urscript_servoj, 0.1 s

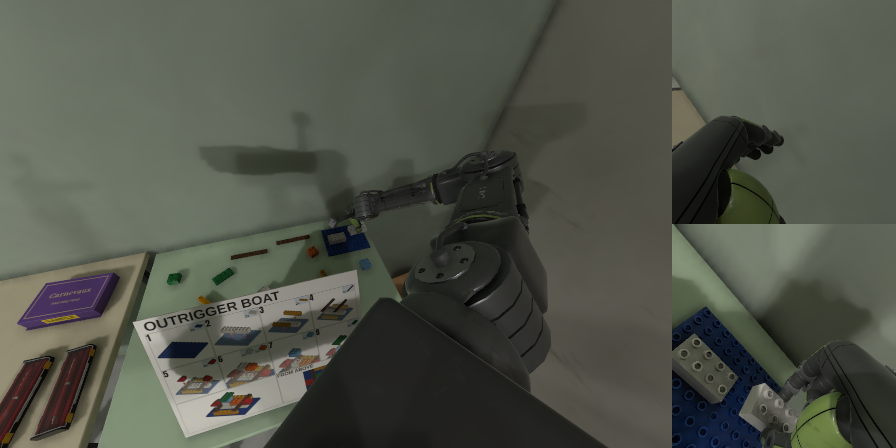R joints 43 82 -80 95 28 -46 75, 399 -564 62, -11 -20 -97, 87 -49 0, 15, tips 16 25 124, 15 66 125, 7 45 62, -10 42 56, -22 41 51. L joints 61 27 -10 108 47 -86 86, 576 163 556, 41 -84 -37, -89 -45 4, 96, tips 15 12 123, 21 -106 124, 4 -106 125, -13 -107 122, -28 -104 102. Torso joints 457. Base. Head -50 46. Camera 75 -63 687, 45 -53 -72, -76 -64 0
servoj([0.7544, 1.4267, -1.3972, 1.6512, 0.4956, -0.8042, 1.3036]) # right
rq_move(214) # right
set_thumb([0.016, 0.025, 0.124]) # right
set_index([0.015, 0.066, 0.125]) # right
set_middle([0.007, 0.045, 0.062]) # right
set_ring([-0.010, 0.042, 0.056]) # right
set_little([-0.022, 0.041, 0.051]) # right
servoj([1.0602, 0.4759, -0.1725, 1.8864, 0.8245, -1.5002, 1.5088]) # left
rq_move(0) # left
set_thumb([0.015, 0.012, 0.123]) # left
set_index([0.021, -0.106, 0.124]) # left
set_middle([0.004, -0.106, 0.125]) # left
set_ring([-0.013, -0.107, 0.122]) # left
set_little([-0.028, -0.104, 0.102]) # left
set_torso([0.457])
set_base([0.000, 0.000, 0.0000])
set_head([-0.8698, 0.8006])

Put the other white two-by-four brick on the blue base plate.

servoj([0.7568, 1.3828, -1.3842, 1.6279, 0.4938, -0.8867, 1.3653]) # right
rq_move(254) # right
set_thumb([0.017, 0.042, 0.119]) # right
set_index([0.018, 0.049, 0.120]) # right
set_middle([0.007, 0.045, 0.063]) # right
set_ring([-0.011, 0.043, 0.056]) # right
set_little([-0.021, 0.041, 0.051]) # right
servoj([1.0601, 0.4762, -0.1720, 1.8892, 0.8250, -1.5014, 1.5101]) # left
set_base([0.000, 0.000, 0.0001])
